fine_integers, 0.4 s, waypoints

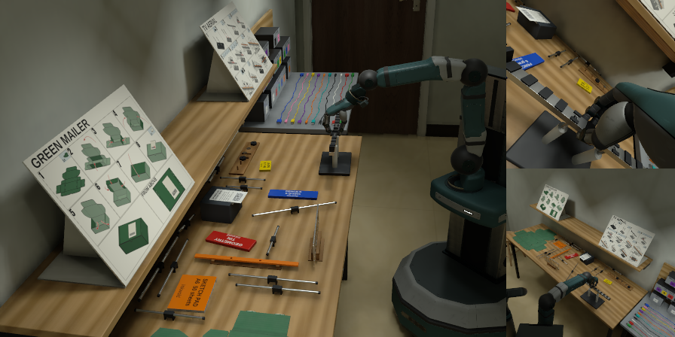R 433 -321 153, 5 -1 -100, 71 -70 4, 13, tips 16 33 125, 22 59 126, 5 61 125. Base. Camera 1695 1234 1025, -44 -77 -45, -85 52 -7
43254,-32068,15329,28772,11987,652,1254,1580,3254,12454,2247,5944,12560,478,6072,12493,0,0,0

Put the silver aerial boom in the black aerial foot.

43397,-31802,14698,28728,12101,635,48,1911,5483,11641,2041,4532,12056,471,5485,12245,3,0,-5
